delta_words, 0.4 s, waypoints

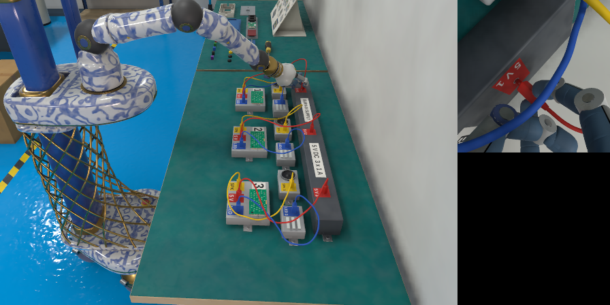R 283 690 1352, 73 57 38, 51 -82 24, 18, tips 0 29 102, 11 1 144, -11 1 144. Base. Camera 780, -1 61 80, 100 2 0

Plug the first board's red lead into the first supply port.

R left 1 down 8 tipaway 0 close 15t500500500i484499492m516499492
